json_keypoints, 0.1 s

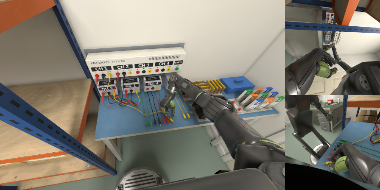R 409 -232 34, -61 -21 -76, -25 97 -7, 4, tips 15 33 124, 16 61 126, 6 44 74, -10 40 66, -21 39 59. L 71 212 47, -6 -75 66, -96 22 15, 10, tips 15 -34 125, 21 -59 126, 4 -59 126, -13 -60 122, -28 -62 109. Base. Head -9 49. Camera 98 -12 611, 65 -10 -75, -15 -99 0
{"right": {"points": [482.6, -206.2, 125.1, 412.3, -243.6, 34.5, 406.3, -220.4, 32.8], "thumb": [14.8, 33.2, 124.4], "index": [15.7, 60.5, 125.9], "middle": [6.4, 44.0, 73.7], "ring": [-9.8, 40.4, 66.0], "little": [-21.5, 39.4, 59.4]}, "left": {"points": [78.2, 301.7, -32.5, 56.3, 215.5, 49.5, 85.2, 209.0, 44.9], "thumb": [15.1, -34.1, 124.6], "index": [21.0, -58.9, 125.6], "middle": [4.1, -59.3, 125.6], "ring": [-12.5, -60.3, 121.8], "little": [-27.6, -61.8, 109.4]}, "base": [0.0, 0.0, 0.000], "head": [-0.149, 0.848]}

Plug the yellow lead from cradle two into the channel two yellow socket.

{"right": {"points": [477.4, -197.6, 124.2, 412.4, -243.7, 33.7, 403.6, -221.7, 31.9], "thumb": [14.4, 34.0, 124.6], "index": [15.6, 60.5, 125.9], "middle": [6.3, 44.0, 73.8], "ring": [-9.8, 40.4, 66.3], "little": [-21.0, 39.5, 59.5]}, "left": {"points": [78.0, 301.7, -32.2, 56.2, 215.5, 49.8, 85.0, 209.0, 45.2], "thumb": [15.2, -34.2, 124.6], "middle": [4.1, -59.3, 125.7], "ring": [-12.5, -60.2, 121.9], "little": [-27.5, -61.4, 109.4]}, "base": [0.0, 0.1, 0.000]}
